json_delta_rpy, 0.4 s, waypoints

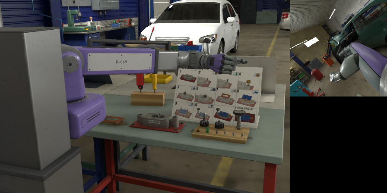R 402 -566 354, 11 -99 -11, -98 -13 16, 41, tips 15 7 122, 16 91 122, 6 37 87, -8 32 78, -18 32 70. Base. Camera -865 -638 563, 90 34 -27, 34 -94 -3

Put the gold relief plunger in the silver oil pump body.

{"arm": {"position": {"x": 40.5, "y": -16.0, "z": 2.6}, "rotation": {"roll": 3.4, "pitch": 13.2, "yaw": 14.3}, "grip": 0.28, "thumb": {"thumb_x": 0.0, "thumb_y": 9.4, "thumb_z": 0.0}, "index": {"index_x": -0.1, "index_y": -15.0, "index_z": 1.7}, "middle": {"middle_x": 0.0, "middle_y": -0.1, "middle_z": 0.6}, "ring": {"ring_x": 0.0, "ring_y": -0.1, "ring_z": -0.6}, "little": {"little_x": 0.3, "little_y": 0.1, "little_z": 0.1}}}
